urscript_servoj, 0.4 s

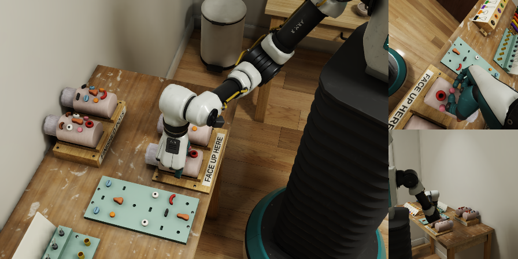R joints 11 25 100 29 -99 -17, 400 -358 79, -40 -17 -90, 84 34 -43, 8, tips 18 30 107, 18 62 108, 7 44 65, -10 42 58, -22 40 53. Torso joints 446. Base. Camera 948 95 1107, -50 -38 -78, -61 79 1
servoj([0.1863, 0.4291, 1.7468, 0.5005, -1.7228, -0.3000])
rq_move(233)
set_thumb([0.018, 0.030, 0.107])
set_index([0.018, 0.062, 0.108])
set_middle([0.007, 0.044, 0.065])
set_ring([-0.010, 0.042, 0.058])
set_little([-0.022, 0.040, 0.053])
set_torso([0.446])
set_base([0.000, 0.000, 0.0000])

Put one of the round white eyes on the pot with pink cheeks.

servoj([0.1900, 0.4293, 1.7505, 0.5013, -1.7298, -0.2979])
rq_move(232)
set_thumb([0.018, 0.030, 0.106])
set_index([0.018, 0.063, 0.108])
set_middle([0.006, 0.044, 0.073])
set_ring([-0.010, 0.040, 0.063])
set_little([-0.021, 0.039, 0.057])
set_base([0.000, 0.000, 0.0001])
